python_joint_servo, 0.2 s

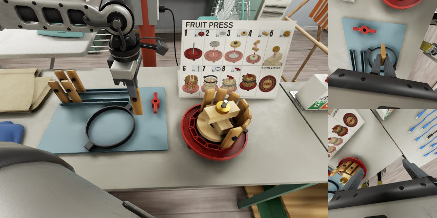R joints 108 35 -103 62 -76 94 -155, 561 -273 301, 0 0 -100, 0 -100 0, 110. L joints 100 65 -105 122 -90 83 -13, 369 257 187, 1 1 -100, -94 -35 -1, 11. Torso joints 456. Base. Head 26 52. Camera 108 33 522, 56 27 -78, 43 -90 0
right.servo_j([1.882, 0.614, -1.805, 1.074, -1.324, 1.647, -2.702])
right.gripper.move(0.110)
left.servo_j([1.750, 1.129, -1.826, 2.124, -1.563, 1.453, -0.231])
left.gripper.move(0.011)
torso.move(0.456)
base.move(0.000, 0.000, 0.000)
head.move(0.449, 0.901)

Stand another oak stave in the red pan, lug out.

left.servo_j([1.731, 0.928, -1.779, 2.131, -1.529, 1.456, -0.062])
left.gripper.move(0.000)
